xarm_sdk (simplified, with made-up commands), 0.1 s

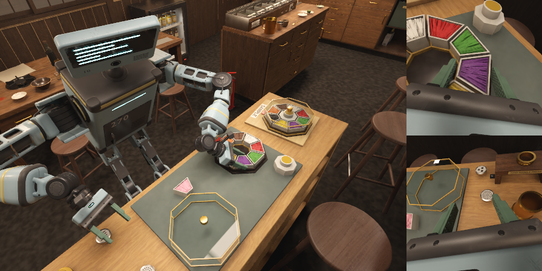R 554 -335 168, 79 22 -58, 27 -96 -1, 68. L 621 229 50, 57 57 -58, 71 -70 1, 68. Base. Camera 990 -374 855, -52 51 -68, 72 69 -4
right.set_servo_cartesian([554.4, -334.6, 167.8, -179.4, -54.8, 15.0])
right.set_gripper_position(529)
left.set_servo_cartesian([621.4, 229.4, 49.6, 179.4, -54.3, 45.9])
left.set_gripper_position(523)
base.move(0.0, 0.0, 0.0)

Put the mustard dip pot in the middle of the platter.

right.set_servo_cartesian([554.4, -334.6, 167.7, -179.2, -54.9, 14.8])
left.set_servo_cartesian([621.4, 229.4, 57.2, 179.2, -54.3, 46.0])
base.move(0.0, 0.1, 0.0)
